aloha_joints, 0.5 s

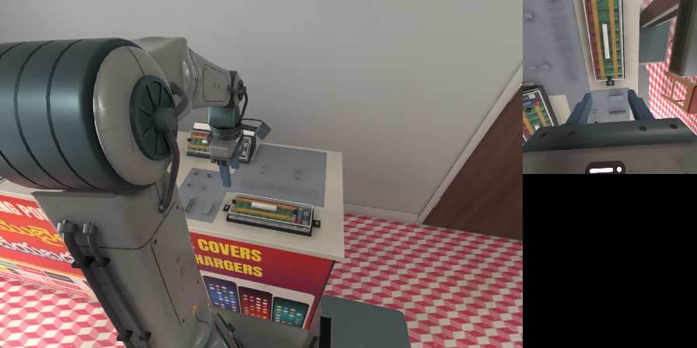R joints 37 5 -46 113 4 64 95, 123 -384 146, 0 1 -100, 0 100 1, 60. Torso joints 563. Base. Head -77 42. Camera -58 69 584, 16 -72 -68, -98 -22 0
[0.645, 0.088, -0.807, 1.975, 0.074, 1.115, 1.656, 0.54, 0.563, 0.000, 0.000, 0.000, -1.351, 0.742]

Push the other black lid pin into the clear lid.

done
